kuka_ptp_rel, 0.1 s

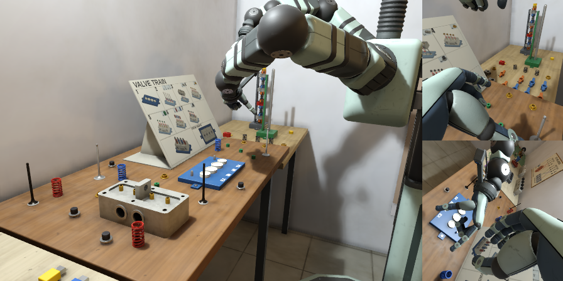R joints 134 8 61 81 22 -47 -72, 471 89 301, 0 1 -100, 0 100 1, 30, tips 13 18 104, 18 61 105, 3 61 105, -10 62 102. L joints 131 67 37 121 11 -23 -39, 424 136 178, -31 -67 -67, -88 47 -6, 60, tips 13 10 103, 13 -89 103, 5 -37 63, -8 -34 56. Torso joints 714. Base. Camera -26 1038 350, 52 -81 -27, -84 -55 3

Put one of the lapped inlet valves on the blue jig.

R: GRIP(29.8)
L: PTP_REL {A1 0.89, A2 -0.70, A3 -0.47, A4 0.33, A5 0.92, A6 0.64, A7 0.07}
L: GRIP(60.6)
